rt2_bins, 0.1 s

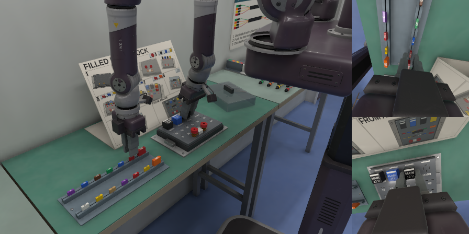R 368 38 63, 26 -5 -97, -17 -99 1, 27. L 392 321 58, 0 0 -100, 98 -18 0, 16. Base. Camera -96 810 554, 48 -72 -49, -83 -56 1

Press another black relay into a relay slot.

0 128 128 127 128 128 128 255 128 128 128 128 128 128 210 128 128 128
